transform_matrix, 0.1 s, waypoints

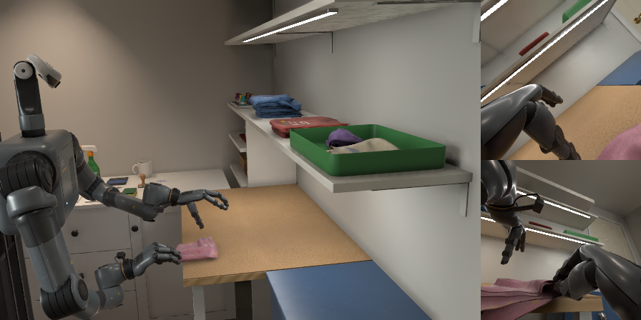R 420 23 855, 94 18 -28, 33 -41 85, 0, tips 14 40 123, 24 50 125, 6 52 127, -13 48 121. L 562 142 937, 62 -9 -78, -76 14 -63, 96, tips 17 11 122, 28 -100 125, 6 -105 125, -18 -105 121. Base. Camera 398 -1322 1463, 18 96 -22, 98 -19 -4
right matrix: -0.038 0.332 0.942 0.420 0.894 -0.411 0.181 0.023 0.447 0.849 -0.281 0.855; gripper: 0.000; thumb: 0.014 0.040 0.123; index: 0.024 0.050 0.125; middle: 0.006 0.052 0.127; ring: -0.013 0.048 0.121
left matrix: -0.163 -0.765 0.623 0.562 -0.987 0.137 -0.090 0.142 -0.016 -0.629 -0.777 0.937; gripper: 0.096; thumb: 0.017 0.011 0.122; index: 0.028 -0.100 0.125; middle: 0.006 -0.105 0.125; ring: -0.018 -0.105 0.121
base: 0.000 0.000 0.000

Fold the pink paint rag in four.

right matrix: -0.095 0.332 0.939 0.419 0.939 -0.284 0.195 0.024 0.331 0.900 -0.284 0.855; gripper: 0.001; thumb: 0.022 0.070 0.108; index: 0.022 0.030 0.115; middle: 0.006 0.039 0.120
left matrix: -0.196 -0.688 0.698 0.532 -0.980 0.149 -0.128 0.152 -0.016 -0.710 -0.704 0.936; thumb: 0.017 0.011 0.123; index: 0.028 -0.103 0.124; ring: -0.018 -0.104 0.121
base: 0.000 0.000 0.001
